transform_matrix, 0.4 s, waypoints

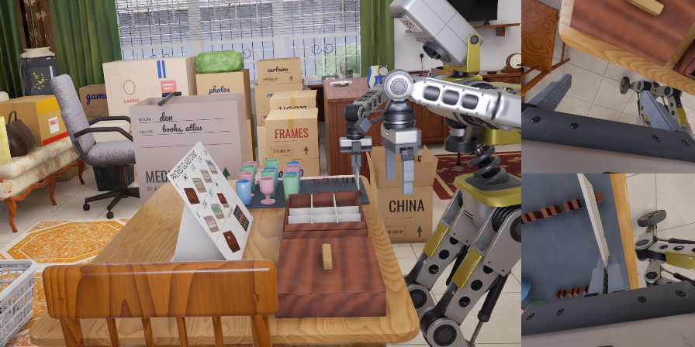R 274 -326 835, 0 0 -100, -98 18 0, 3. L 377 460 1012, 0 0 -100, -3 -100 0, 110. Base. Camera 763 1634 1354, -7 -97 -25, -99 9 -6
right matrix: -0.181 -0.984 0.001 0.274 -0.984 0.181 0.004 -0.326 -0.004 0.000 -1.000 0.835; gripper: 0.003
left matrix: 1.000 -0.026 0.000 0.377 -0.026 -1.000 0.003 0.460 0.000 -0.003 -1.000 1.012; gripper: 0.110
base: 0.000 0.000 0.000

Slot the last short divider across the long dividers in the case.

right matrix: -0.074 -0.997 0.001 0.285 -0.997 0.074 0.000 -0.307 0.000 -0.001 -1.000 0.908; gripper: 0.000
